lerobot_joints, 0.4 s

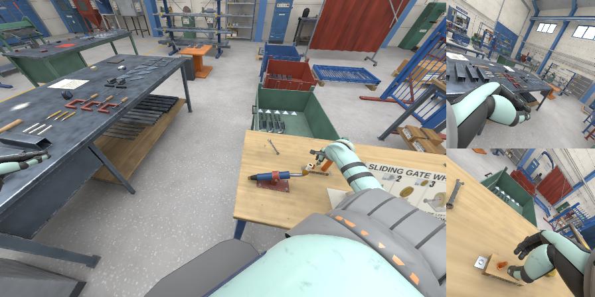R joints -18 47 28 85 47 -70 57, 253 -700 86, 0 0 -100, 50 -87 0, 21, tips 13 22 104, 20 57 105, 6 56 105. L joints 17 54 -4 117 61 -49 106, 521 256 381, 47 -83 -31, -87 -50 0, 0, tips 12 -34 104, 20 -40 105, 5 -41 105. Torso joints 408. Base. Head -29 46. Camera 66 -39 681, 61 -33 -72, -48 -88 0
{"right_j1.pos": -17.6, "right_j2.pos": 46.6, "right_j3.pos": 28.4, "right_j4.pos": 84.6, "right_j5.pos": 47.4, "right_j6.pos": -70.5, "right_j7.pos": 56.9, "right_grip.pos": 26, "right_thumb_x.pos": 12.9, "right_thumb_y.pos": 22.4, "right_thumb_z.pos": 104.2, "right_index_x.pos": 20.5, "right_index_y.pos": 56.6, "right_index_z.pos": 105.1, "right_middle_x.pos": 5.8, "right_middle_y.pos": 56.1, "right_middle_z.pos": 104.9, "left_j1.pos": 17.4, "left_j2.pos": 53.7, "left_j3.pos": -4.5, "left_j4.pos": 117.0, "left_j5.pos": 60.9, "left_j6.pos": -49.2, "left_j7.pos": 106.1, "left_grip.pos": 0, "left_thumb_x.pos": 12.3, "left_thumb_y.pos": -34.2, "left_thumb_z.pos": 104.4, "left_index_x.pos": 19.9, "left_index_y.pos": -40.4, "left_index_z.pos": 105.0, "left_middle_x.pos": 5.0, "left_middle_y.pos": -41.0, "left_middle_z.pos": 105.3, "t1.pos": 407.9, "forward.pos": 0.0, "left.pos": 0.0, "turn_left.pos": 0.0, "pan.pos": -28.6, "tilt.pos": 45.8}

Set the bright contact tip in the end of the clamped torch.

{"right_j1.pos": -14.7, "right_j2.pos": 44.7, "right_j3.pos": 25.4, "right_j4.pos": 78.1, "right_j5.pos": 43.0, "right_j6.pos": -63.9, "right_j7.pos": 54.3, "right_grip.pos": 26, "right_thumb_x.pos": 13.1, "right_thumb_y.pos": 22.4, "right_thumb_z.pos": 104.1, "right_index_x.pos": 20.4, "right_index_y.pos": 56.7, "right_index_z.pos": 105.1, "right_middle_x.pos": 5.7, "right_middle_y.pos": 56.2, "right_middle_z.pos": 104.9, "left_j1.pos": 17.4, "left_j2.pos": 53.7, "left_j3.pos": -4.5, "left_j4.pos": 117.0, "left_j5.pos": 60.9, "left_j6.pos": -49.2, "left_j7.pos": 106.1, "left_grip.pos": 0, "left_thumb_x.pos": 12.3, "left_thumb_y.pos": -37.9, "left_thumb_z.pos": 103.2, "left_index_x.pos": 20.2, "left_index_y.pos": -40.3, "left_index_z.pos": 104.5, "left_middle_x.pos": 4.9, "left_middle_y.pos": -39.7, "left_middle_z.pos": 104.7, "t1.pos": 407.9, "forward.pos": 0.0, "left.pos": -0.1, "turn_left.pos": 0.0, "pan.pos": -28.6, "tilt.pos": 45.7}
